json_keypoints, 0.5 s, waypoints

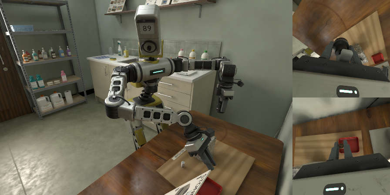R 634 -127 138, 60 19 -78, 30 -95 0, 15. L 455 185 216, -1 0 -100, 80 -61 -1, 48. Base. Camera 871 -566 626, -77 48 -41, 54 84 -2
{"right": {"points": [561.8, -149.7, 230.7, 628.9, -110.1, 137.7, 639.4, -143.9, 137.6]}, "left": {"points": [455.9, 185.1, 336.2, 482.3, 164.7, 216.0, 428.1, 205.9, 216.4]}, "base": [0.0, 0.0, 0.000]}

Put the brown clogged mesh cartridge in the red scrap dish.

{"right": {"points": [582.6, -169.6, 177.3, 650.5, -132.6, 84.4, 659.4, -161.1, 84.3]}, "left": {"points": [455.9, 184.7, 336.4, 478.3, 167.4, 216.3, 432.2, 202.7, 216.6]}, "base": [-0.1, 0.1, 0.000]}
